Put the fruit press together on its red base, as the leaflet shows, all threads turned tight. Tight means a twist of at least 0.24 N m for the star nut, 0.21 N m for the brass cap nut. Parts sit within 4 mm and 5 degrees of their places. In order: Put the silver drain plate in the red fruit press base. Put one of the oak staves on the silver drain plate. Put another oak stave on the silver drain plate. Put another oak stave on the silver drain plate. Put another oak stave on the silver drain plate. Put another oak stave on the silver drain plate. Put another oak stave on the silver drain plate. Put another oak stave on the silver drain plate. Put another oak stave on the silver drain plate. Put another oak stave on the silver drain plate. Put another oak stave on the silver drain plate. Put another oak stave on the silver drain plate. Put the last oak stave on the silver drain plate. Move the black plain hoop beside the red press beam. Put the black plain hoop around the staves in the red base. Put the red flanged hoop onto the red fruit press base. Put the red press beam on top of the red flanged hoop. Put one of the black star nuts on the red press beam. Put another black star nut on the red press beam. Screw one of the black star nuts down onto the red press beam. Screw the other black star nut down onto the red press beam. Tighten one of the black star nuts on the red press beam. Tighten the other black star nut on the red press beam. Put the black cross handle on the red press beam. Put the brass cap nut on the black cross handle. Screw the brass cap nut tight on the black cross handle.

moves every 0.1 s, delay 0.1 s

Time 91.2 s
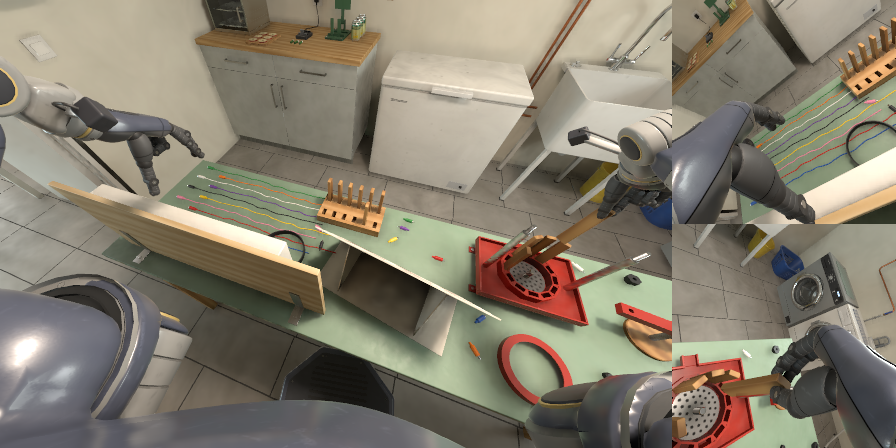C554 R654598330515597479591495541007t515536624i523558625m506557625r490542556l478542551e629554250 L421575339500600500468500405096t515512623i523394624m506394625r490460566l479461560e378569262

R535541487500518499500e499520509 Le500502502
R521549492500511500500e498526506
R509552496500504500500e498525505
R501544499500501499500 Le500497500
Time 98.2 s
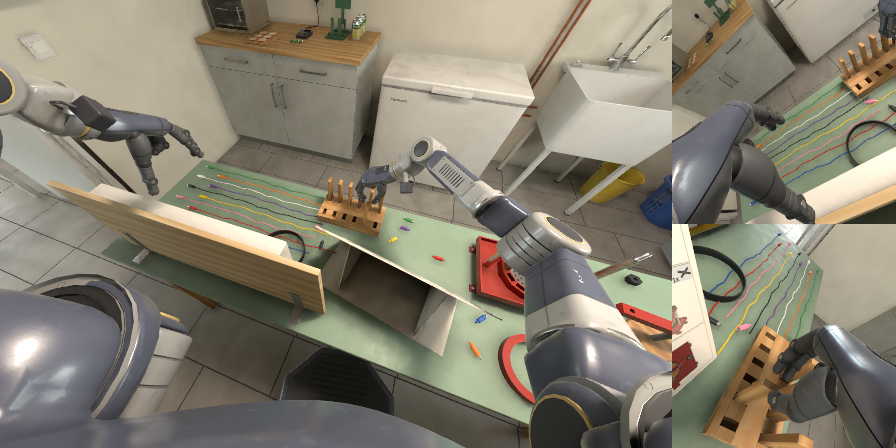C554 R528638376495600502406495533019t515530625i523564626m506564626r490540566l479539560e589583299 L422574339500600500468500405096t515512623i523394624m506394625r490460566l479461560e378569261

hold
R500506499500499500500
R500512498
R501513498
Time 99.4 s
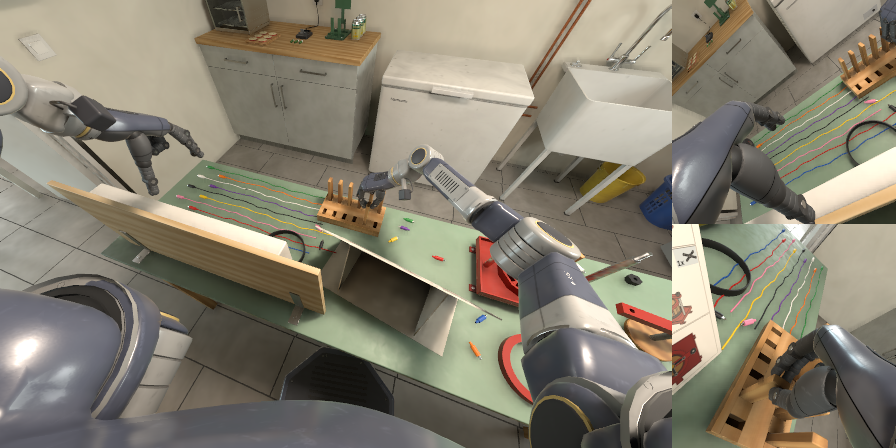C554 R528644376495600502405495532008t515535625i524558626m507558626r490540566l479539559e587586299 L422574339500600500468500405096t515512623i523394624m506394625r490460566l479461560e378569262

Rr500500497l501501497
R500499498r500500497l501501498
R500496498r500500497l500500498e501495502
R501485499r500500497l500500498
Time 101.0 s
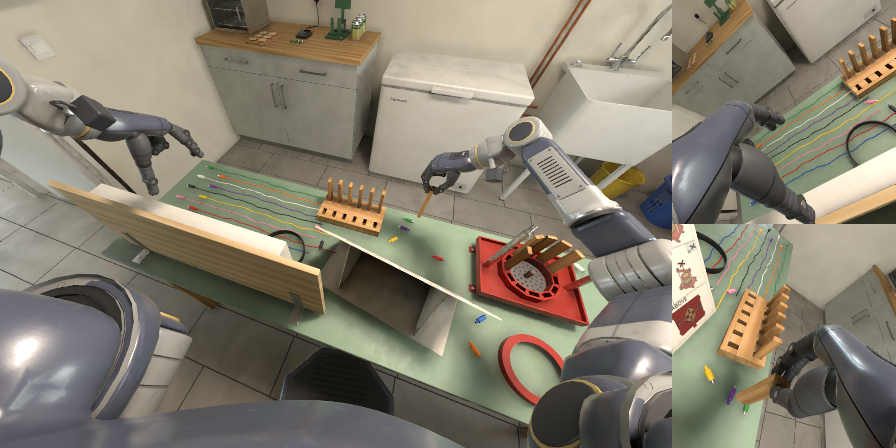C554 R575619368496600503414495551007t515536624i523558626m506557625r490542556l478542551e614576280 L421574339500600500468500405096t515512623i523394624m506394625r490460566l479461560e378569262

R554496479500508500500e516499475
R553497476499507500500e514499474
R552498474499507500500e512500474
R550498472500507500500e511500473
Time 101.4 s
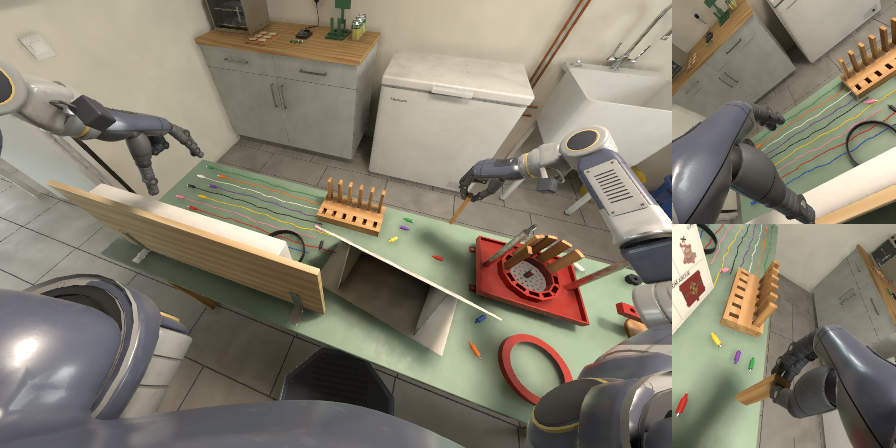C554 R599617360496600503421495561007t515536624i523558626m506557625r490542556l478542551e621576268 L421574339500600500468500405096t515512623i523394624m506394625r490460566l479461560e378568262

R549499470500508500500e510500472
R548499469500508500500e508500474
R548501469500507500500e506500477
R545508471500506500500e504502481
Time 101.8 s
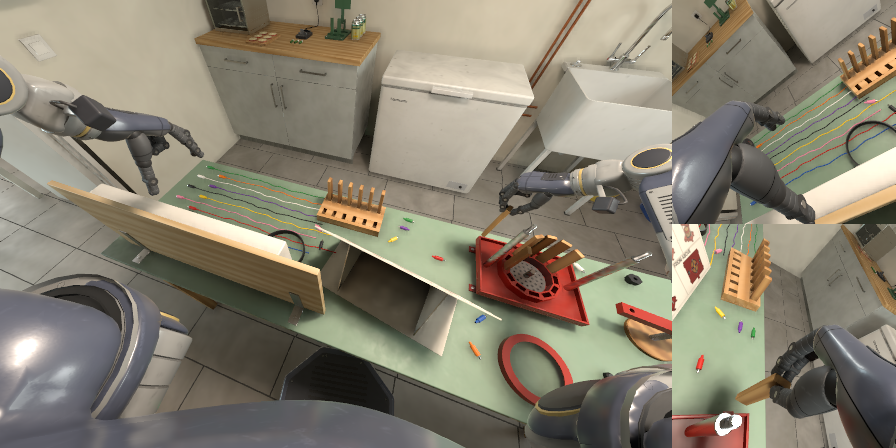C554 R621617347496600504428494569007t515536624i523558626m506557625r490542556l478542551e626576256 L421574339500600500468500405096t515512623i523394624m506394625r490460566l479461560e378569262

R540515474499506500500e502504486
R525522483499504499500
R510524493
R501515498
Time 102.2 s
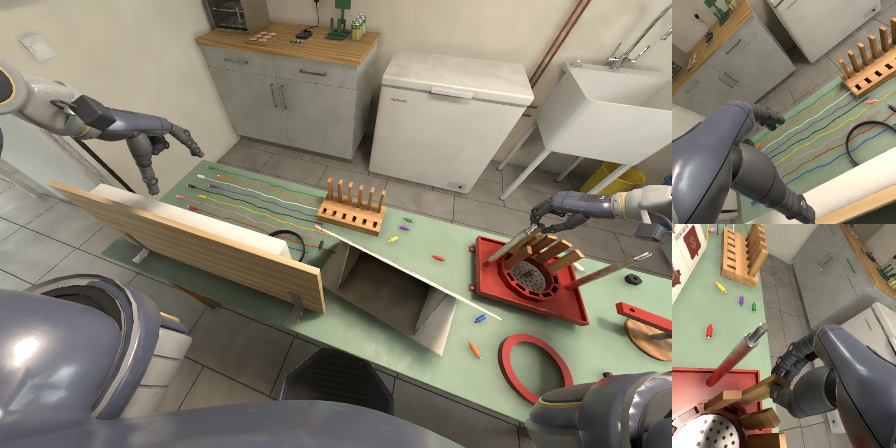C554 R638623337496600504434494575007t515536624i523558626m506557625r490542556l478542551e626578249 L421574339500600500468500405096t515512623i523394624m506394625r490460566l479461560e377568262

R499504499
hold
R500499499
hold
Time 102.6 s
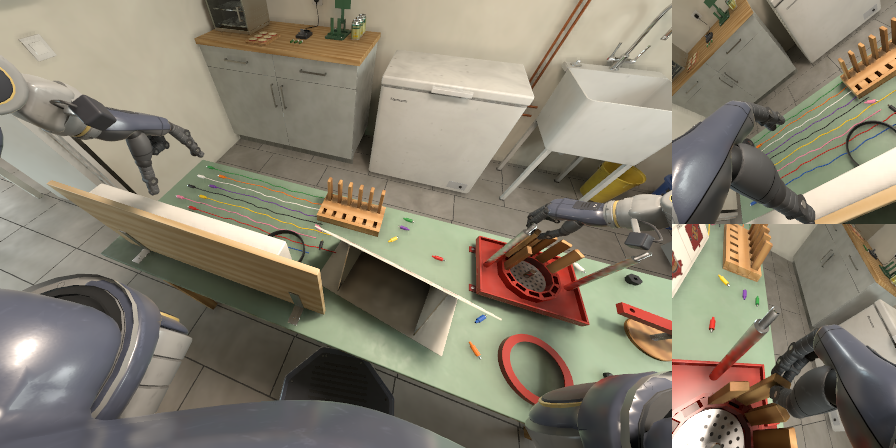C554 R638627336497600504434495575007t515536624i523558626m506557625r490542556l478542551e626580249 L421574339500600500468500405096t515512623i523394624m506394625r490460566l479461560e378568262

R500499499
R501500496499499501500
R502502494499498501500
R502501495
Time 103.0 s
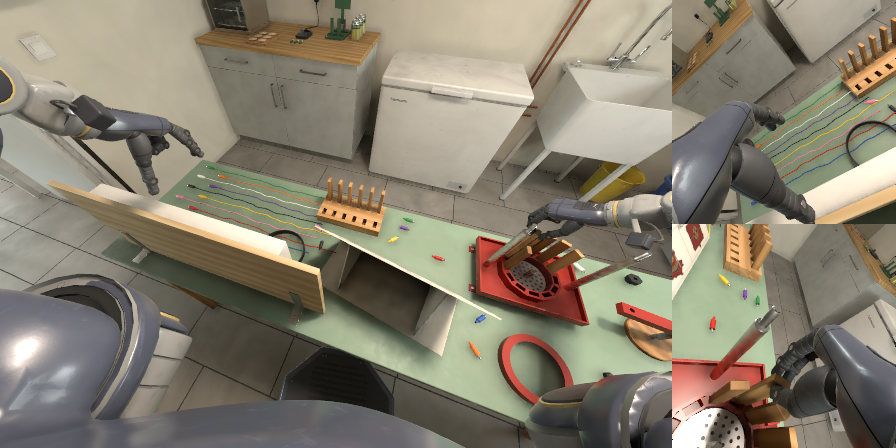C554 R639627336496600503434495575007t515536624i523558626m506557625r490542556l478542551e626580249 L421574339500600500468500405096t515512623i523394624m506394625r490460566l479461560e378568262

hold
R500503499
R499507499
R499510499
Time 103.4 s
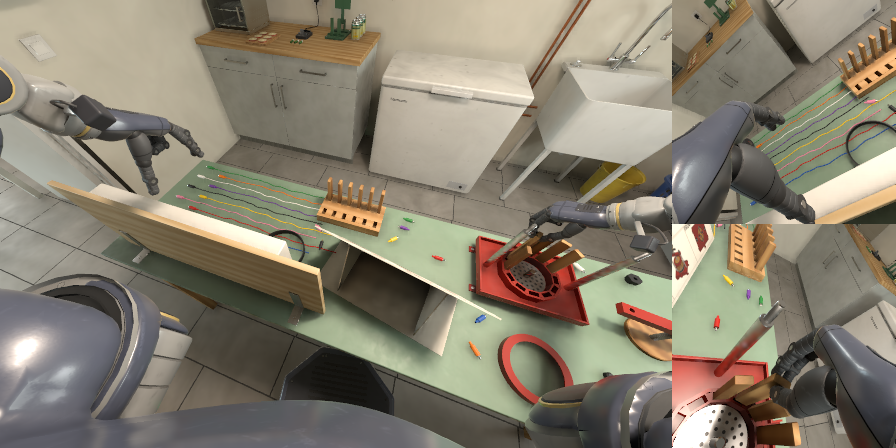C554 R639628335496600503433495574007t515536624i523558626m506557625r490542556l478542551e626580249 L421574339500600500468500405096t515512623i523394624m506394625r490460566l479461560e378568262

R500512499
R500513499
R499512499
R499507499
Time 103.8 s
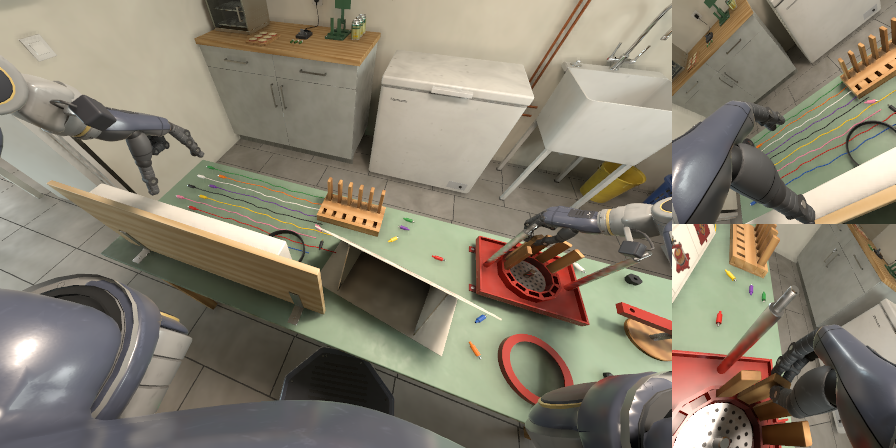C554 R639634335496600503433495574007t515536624i523558626m506557626r490542556l478542551e625583250 L421574339500600500468500405096t515512623i523394624m506394625r490460566l479461560e378568262

hold
hold
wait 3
R499499500
hold
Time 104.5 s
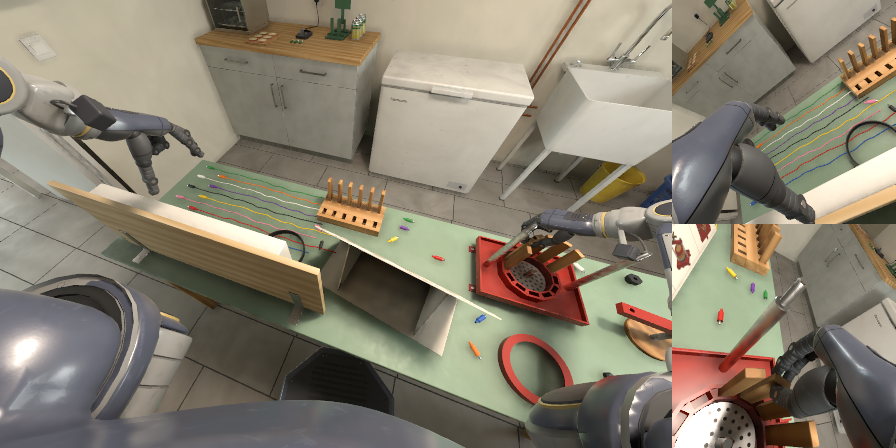C554 R639636335496600503433495574007t515536624i523558626m506557626r490542556l478542551e624584250 L421574339500600500468500405096t515512623i523394624m506394625r490460566l479461560e378568262

R499499499
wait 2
Rt501510497i499495498m500495498
Rt500501500i500499500m500499500
Rt500499500i500502500m500501500
Rt500498500i500503500m500503500
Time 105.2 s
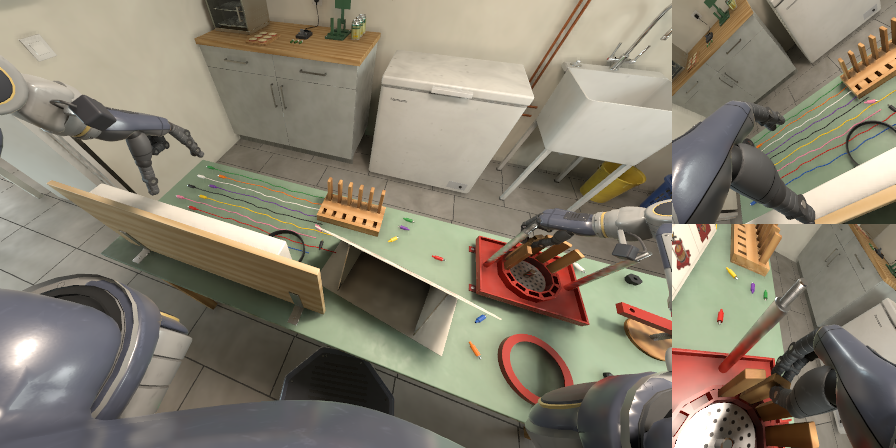C554 R639636335496600503433495574008t515535625i523558626m507558626r490542556l478542551e624584250 L421574339500600500468500405096t515512623i523394624m506394625r490460566l479461560e378568262

R500500499t500497500i500504500m500504500
Rt500495500i500505500m500506500r500499502l500499501
Ri500503500m500504500r501497503l500498504
Rr500499506l500499503
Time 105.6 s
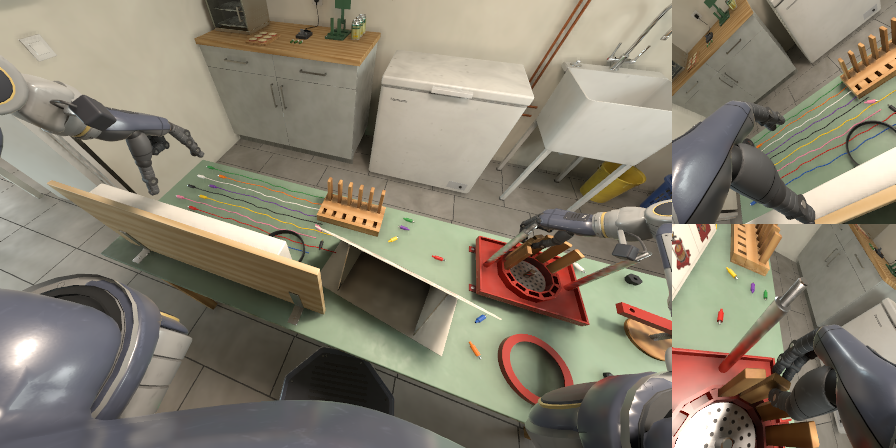C554 R639636335496600503433495574016t515531625i523563626m506562626r490542556l478541551e624584250 L421574339500600500468500405096t515512623i523394624m506394625r490460566l479461560e378568262

Rr500500504l501499506
Rr500500503
Rr500500502l501499504
Rr500500502
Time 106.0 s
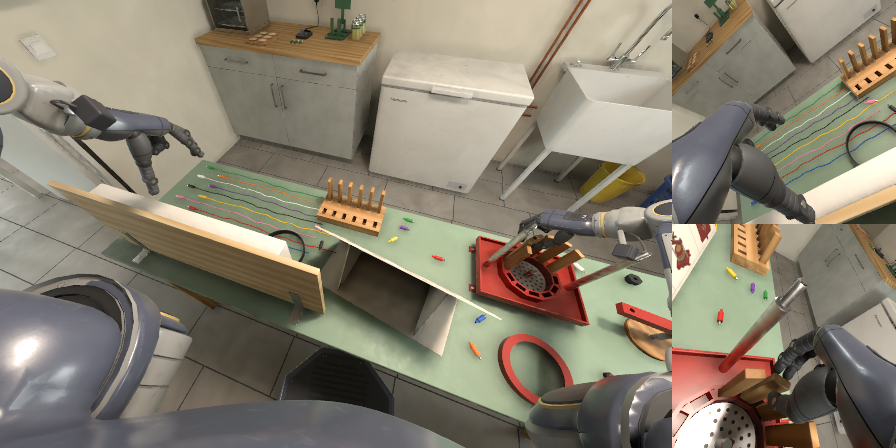C554 R639636335496600503433495574020t515529625i523564626m507565626r490540562l479539558e624584250 L421574339500600500468500405096t515512623i523394624m506394625r490460566l479461560e378568262

R498492500t500501500m500499500r500500502e503493501
R497478503r500500502
R490473512502498499500r500500502
R478480527505496497500
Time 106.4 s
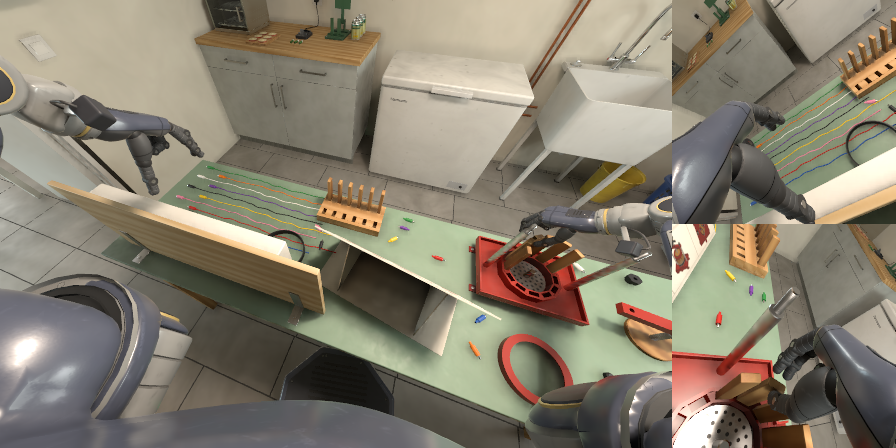C554 R638632336496600503433495574020t515529625i523564626m507564626r490540565l479539560e625581250 L421574339500600500468500405096t515512623i523394624m506394625r490460566l479461560e377569262

R469490538507495496500
R466500543507494496500
R465506543507494496500e490503527
R465506542508494496500e489502527
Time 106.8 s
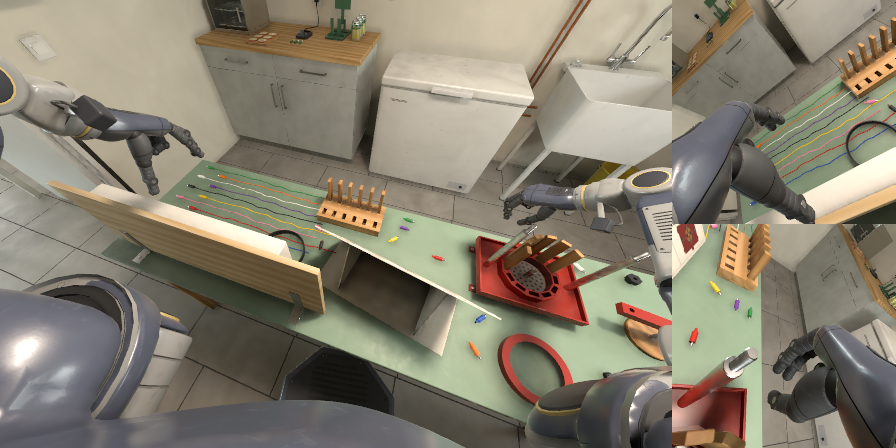C554 R627627351500599511427493568019t515530625i523564626m507564626r490540566l479539560e623581258 L421574339500600500468500405096t515512623i523394624m506394625r490460566l479461560e378569262

R464506540509494496500e488504527
R461506538509494496500
R457506534509494496500
R454506530509494496500
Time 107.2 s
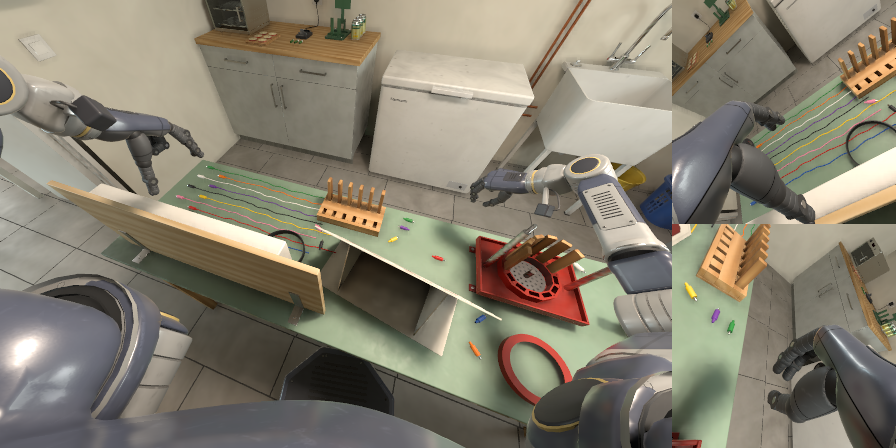C554 R611630370505597523421489560019t515530625i523564626m507564626r490540566l479539560e618583270 L421574339500600500468500405096t515512623i523394624m506394625r490460566l479461560e378568262

R451506525509494496500e487508515
R449506520509494497500e488508512
R447505514509494497500e488510509
R445504510509494497500e488512507
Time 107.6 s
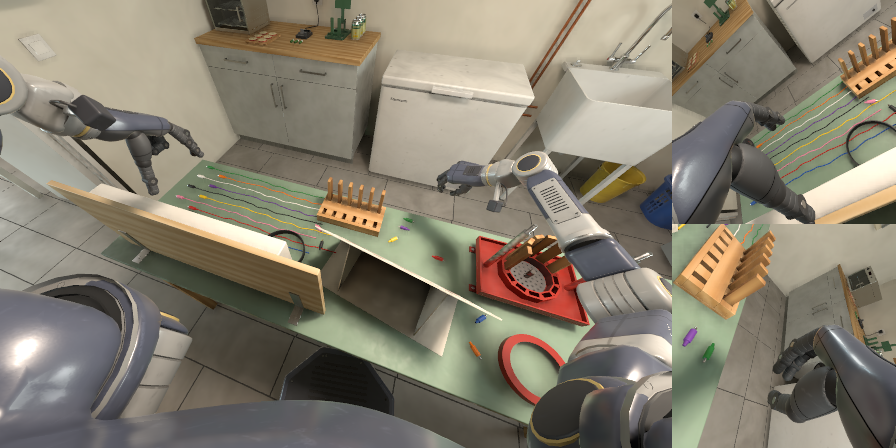C554 R590633382507593536415487551019t515530625i523564626m507564626r490540566l479539560e612587276 L421574339500600500468500405096t515512623i523394624m506394625r490460566l479461560e378568262

R444504506509494498500e489511507
R445504504509494498500e489510507
R445504503509494498500e487509508
R445504502509494498500e485508510
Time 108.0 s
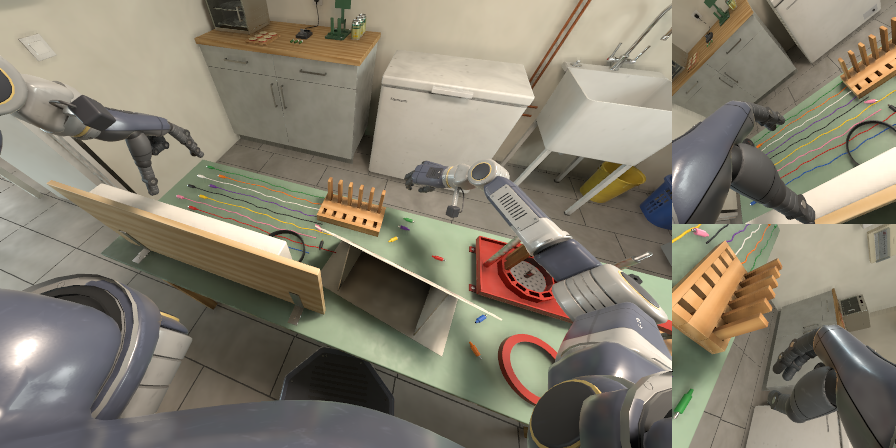C554 R565634387507587549410485541019t515530625i523564626m507564626r490540566l479539560e608591279 L421574339500600500468500405096t515512623i523394624m506394625r490460566l479461560e378568262

R452506501507495499500e485508510
R466510500505496499500e487508508
R481509500504497499500
R493503500502499500500
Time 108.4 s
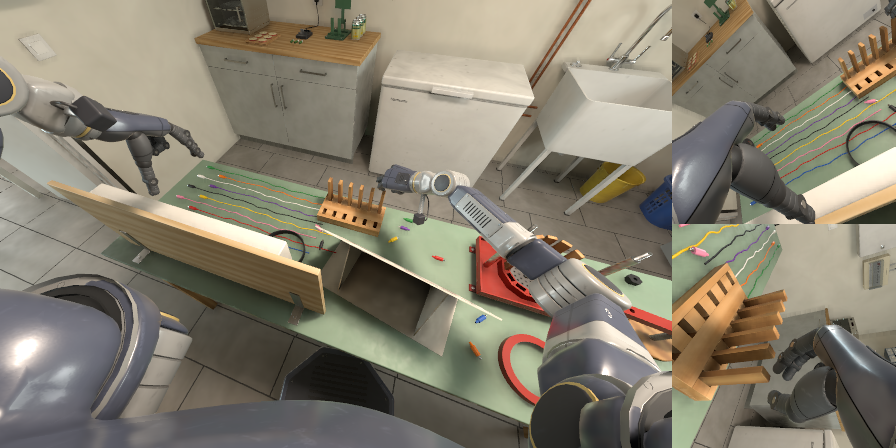C554 R545638388505582558407483532019t515530625i523564626m507564626r490540566l479539560e602594283 L422574339500600500468500405096t515512623i523394624m506394625r490460566l479461560e378569262

R500500499
hold
R501499498
R501502498
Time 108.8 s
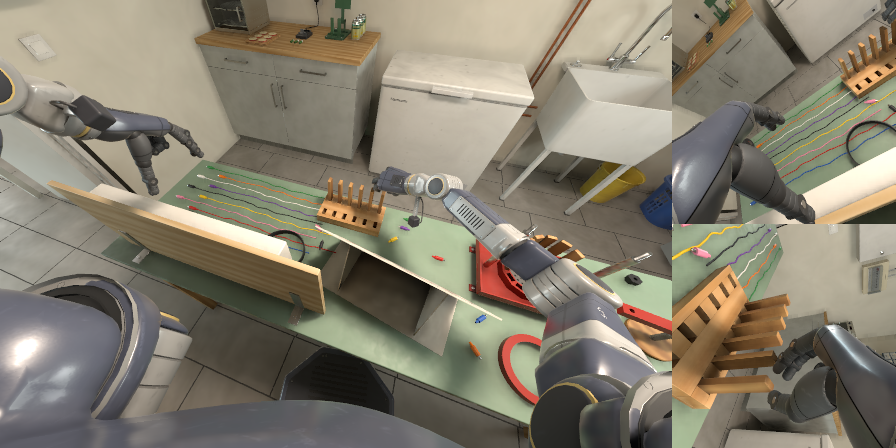C554 R543639388505581559407483531019t515530625i523564626m507564626r490540566l479539560e601595284 L421574339500600500468500405096t515512623i523394624m506394625r490460566l479461560e378569262

R502509498
R502512498
R501512499
R501509499t500506500i500494500m500494500
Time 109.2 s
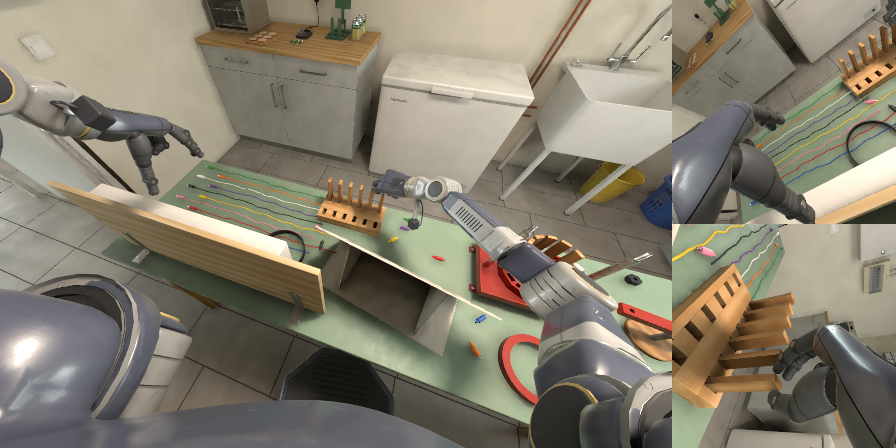C554 R543642388505581559407483531019t515530625i523564626m507564626r490540566l479539560e600597283 L421574339500600500468500405096t515512623i523394624m506394625r490460566l479461560e378569262

hold
Rt500506499i500494499m500493499
Rt500501499i500494499m500498499
Rt500502499i500497500m500498499
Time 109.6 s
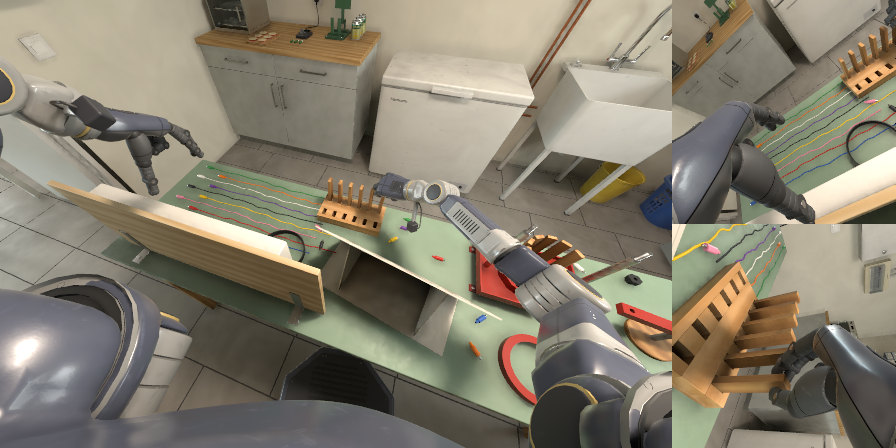C554 R543645388505581559407483531010t515534625i523559626m507559626r490540566l479539560e599599282 L421574339500600500468500405096t515512623i523394624m506394625r490460566l479461560e378569262

R500500499t501512497i499496499m499494498r500500499l500500499
Rt502522493i498493497m499490496r500500497l500500497
Rt503528489i498489495m499487494l501500497
Ri498488495m499487493r500500497
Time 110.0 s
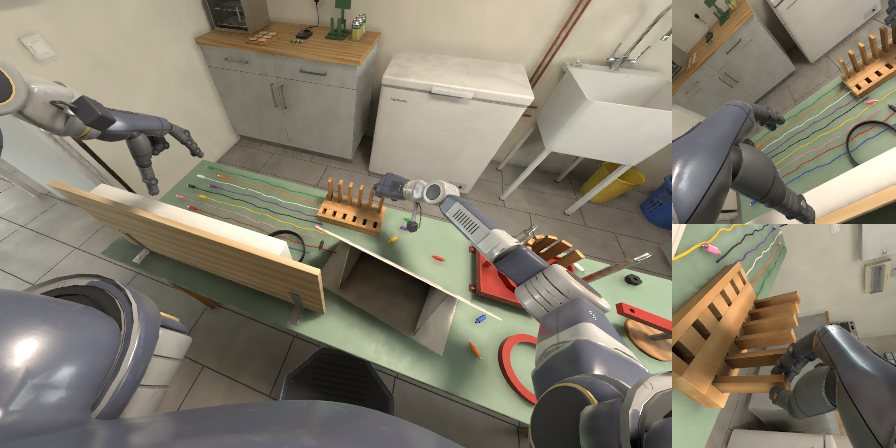C554 R543645388505581559407483531007t515535624i523557626m506558626r490540565l479539558e599599283 L421574339500600500468500405096t515512623i523394624m506394625r490460566l479461560e378569262

Rm499486493r500500497l501501497
R501491498
R501477498i498488495r500500497l500500498
R506462497r500501497l500500498e514480503
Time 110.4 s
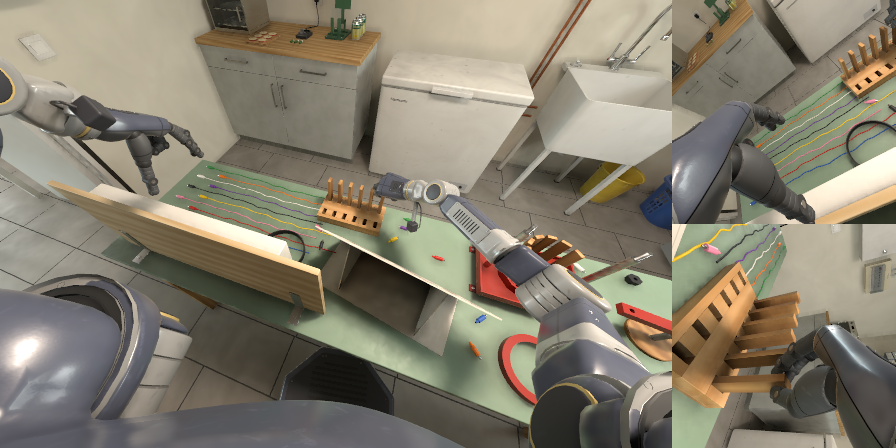C554 R543644388505581559407483531006t515536624i523557625m506558626r490540561l479540555e599598282 L421574339500600500468500405096t515512623i523394624m506394625r490460566l479461560e378569262

R514452494e519475500
R526453489e522480491
R538463484r500501498l500501499e522488482
R547473481e521494476
